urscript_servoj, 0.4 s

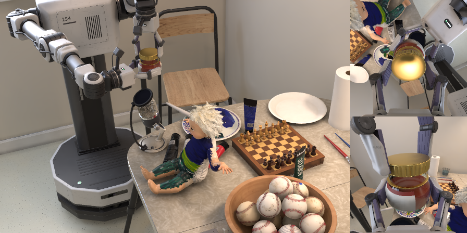R joints 101 -16 19 93 -89 81, 685 147 371, -25 97 -1, 97 25 -1, 76. L joints 128 -9 27 6 -100 153, 687 142 426, 0 -1 -100, -58 -81 1, 67. Torso joints 597. Camera 2116 -223 1171, -79 24 -57, 33 94 -5
servoj([1.7586, -0.2745, 0.3353, 1.6154, -1.5555, 1.4194]) # right
rq_move(53) # right
servoj([2.2289, -0.1587, 0.4657, 0.1034, -1.7504, 2.6655]) # left
rq_move(78) # left
set_torso([0.597])

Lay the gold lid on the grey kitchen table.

servoj([1.7608, -0.2740, 0.3401, 1.6185, -1.5565, 1.4181]) # right
rq_move(76) # right
servoj([2.3356, -0.0891, 0.6648, 0.0672, -1.6643, 2.5906]) # left
rq_move(103) # left
